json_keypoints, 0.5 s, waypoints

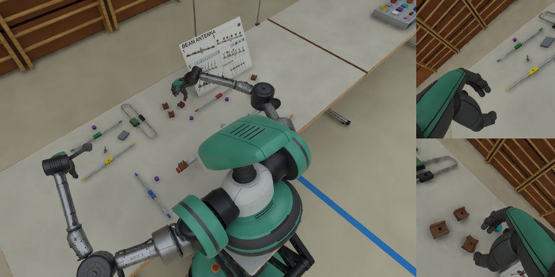R 749 -214 78, -1 0 -100, 99 14 -1, 46, tips 15 16 124, 24 77 125, 6 78 125, -10 40 66, -22 39 60. L 579 413 238, 0 -1 -100, -100 -1 0, 37, tips 15 -21 124, 24 -73 125, 6 -73 125, -10 -40 66, -21 -39 59. Base. Camera -159 364 1157, 45 -38 -81, -66 -75 -2
{"right": {"points": [749.8, -214.2, 197.6, 716.4, -218.4, 77.8, 781.8, -208.9, 77.4], "thumb": [15.2, 16.3, 124.0], "index": [23.8, 77.0, 125.1], "middle": [5.9, 77.7, 125.4], "ring": [-10.0, 40.1, 66.4], "little": [-21.6, 39.0, 60.2]}, "left": {"points": [578.5, 413.8, 357.9, 550.1, 412.8, 237.8, 607.1, 413.2, 237.9], "thumb": [14.6, -21.0, 124.0], "index": [23.6, -73.2, 125.3], "middle": [6.3, -72.8, 125.4], "ring": [-9.6, -40.2, 65.7], "little": [-21.0, -38.7, 59.2]}, "base": [0.0, 0.0, 0.000]}

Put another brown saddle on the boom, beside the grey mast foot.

{"right": {"points": [753.3, -214.4, 151.7, 720.1, -218.3, 31.9, 785.2, -209.3, 31.6], "thumb": [15.2, 17.2, 124.0], "index": [23.8, 76.1, 125.1], "middle": [5.9, 76.2, 125.4], "ring": [-10.1, 40.3, 65.9], "little": [-20.6, 38.2, 61.1]}, "left": {"points": [578.5, 413.5, 357.7, 550.2, 412.6, 237.7, 606.9, 412.9, 237.8], "thumb": [14.8, -20.9, 124.0], "index": [23.6, -72.8, 125.3], "ring": [-9.6, -40.3, 65.5], "little": [-20.8, -38.8, 59.2]}, "base": [0.0, -0.2, 0.000]}
